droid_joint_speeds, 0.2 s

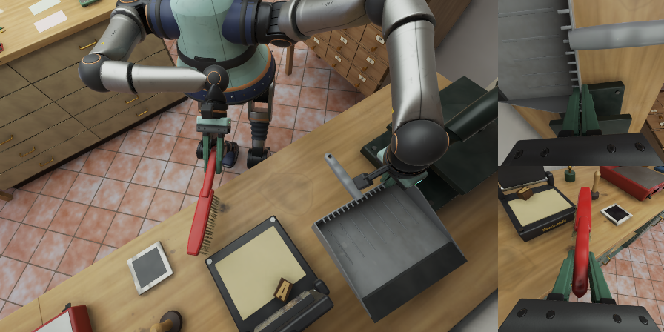R joints 98 -6 -95 99 -133 94 102, 465 114 109, 78 6 -62, 8 -100 0, 22. L joints -35 132 14 68 -61 87 -54, 428 545 134, -15 22 -96, -75 -66 -3, 2. Torso joints 273. Camera 685 315 673, -39 -17 -90, -22 97 -9

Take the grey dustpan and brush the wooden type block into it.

[0.06, 0.18, 0.07, -0.04, 0.02, -0.35, -0.40, 1.00, 0.61, -0.25, -0.19, 0.67, -0.34, -0.08, -0.33, 1.00, 0.000]
